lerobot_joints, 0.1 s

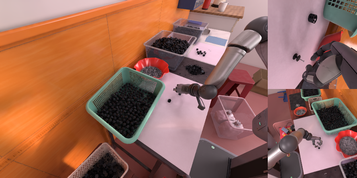R joints 134 6 42 121 72 74 -106, 458 -75 41, 14 -75 -65, 95 28 -12, 6, tips 14 26 90, 15 53 92, 5 36 62, -8 34 55. Torso joints 561. Camera 410 498 556, 40 -58 -71, -82 -57 0
{"j1.pos": 134.0, "j2.pos": 5.9, "j3.pos": 42.3, "j4.pos": 121.1, "j5.pos": 71.6, "j6.pos": 74.5, "j7.pos": -106.4, "grip.pos": 7, "thumb_x.pos": 14.1, "thumb_y.pos": 26.5, "thumb_z.pos": 90.3, "index_x.pos": 14.7, "index_y.pos": 52.9, "index_z.pos": 91.7, "middle_x.pos": 5.1, "middle_y.pos": 36.5, "middle_z.pos": 61.9, "ring_x.pos": -8.3, "ring_y.pos": 33.8, "ring_z.pos": 55.0, "t1.pos": 560.8}

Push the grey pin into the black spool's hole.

{"j1.pos": 135.1, "j2.pos": 13.9, "j3.pos": 42.7, "j4.pos": 123.5, "j5.pos": 70.0, "j6.pos": 68.4, "j7.pos": -104.5, "grip.pos": 7, "thumb_x.pos": 14.2, "thumb_y.pos": 26.5, "thumb_z.pos": 90.3, "index_x.pos": 14.5, "index_y.pos": 52.5, "index_z.pos": 91.6, "middle_x.pos": 4.9, "middle_y.pos": 36.9, "middle_z.pos": 61.6, "ring_x.pos": -8.3, "ring_y.pos": 34.0, "ring_z.pos": 54.4, "t1.pos": 560.8}
